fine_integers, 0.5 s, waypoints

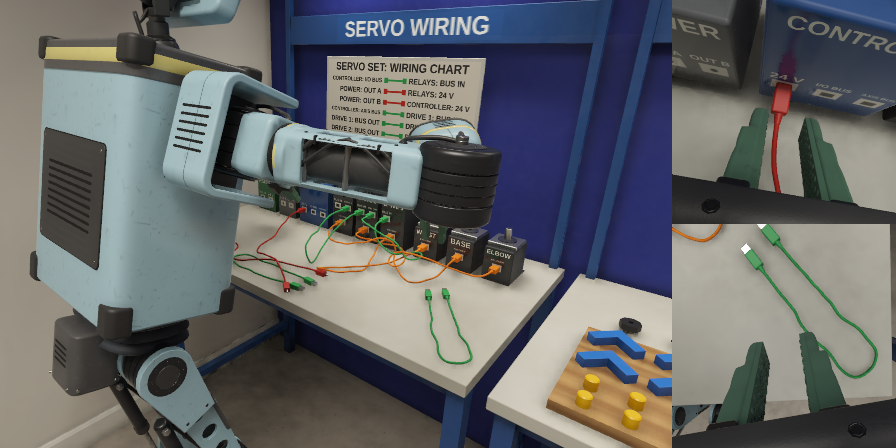R 397 -401 221, 31 5 -95, 14 -99 -1, 25. L 656 280 105, 63 0 -78, 0 -100 0, 25. Base. Camera -427 -811 566, 72 60 -34, 64 -77 2
39740,-40111,22064,-30652,-2116,-4941,2469,65557,28037,10545,29614,-27,10465,2472,0,0,0

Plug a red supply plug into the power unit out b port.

39731,-40077,22009,-30659,-2115,-4941,2470,55391,20172,12416,27455,-7236,9084,3372,25,2,0
